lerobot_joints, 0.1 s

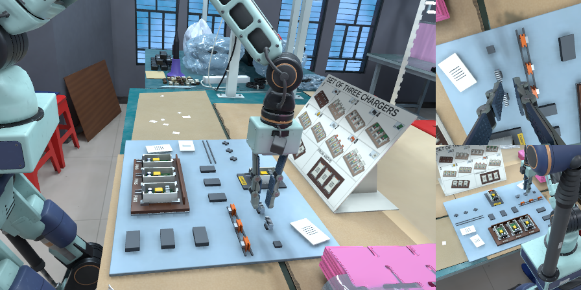R joints 7 48 -11 90 13 45 68, 561 -140 83, -1 1 -100, -100 3 1, 21. Torso joints 350. Base. Camera 290 -722 489, 24 88 -41, 97 -23 8
{"j1.pos": 7.0, "j2.pos": 47.6, "j3.pos": -11.5, "j4.pos": 89.7, "j5.pos": 12.5, "j6.pos": 44.5, "j7.pos": 68.0, "grip.pos": 15, "t1.pos": 349.5, "forward.pos": 0.0, "left.pos": 0.0, "turn_left.pos": 0.0}

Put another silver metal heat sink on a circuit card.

{"j1.pos": 8.1, "j2.pos": 50.5, "j3.pos": -11.0, "j4.pos": 85.1, "j5.pos": 12.3, "j6.pos": 45.5, "j7.pos": 68.1, "grip.pos": 15, "t1.pos": 348.7, "forward.pos": -0.1, "left.pos": -0.1, "turn_left.pos": 0.0}
